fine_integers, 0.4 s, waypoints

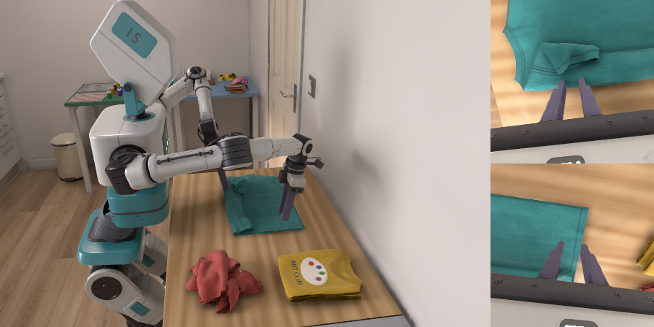R 527 -119 60, -19 0 -98, -1 -100 0, 36. L 349 171 32, 21 0 -98, -1 -100 0, 27. Base. Camera 253 -1233 795, 11 90 -43, 99 -14 -2
52724,-11946,5954,-31257,211,2938,3576,34892,17133,3211,31232,-152,3283,2664,0,0,0

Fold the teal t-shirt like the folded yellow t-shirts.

54278,-12076,5943,-31339,218,2162,3576,36536,17138,2709,31199,-131,3188,2264,0,1,0
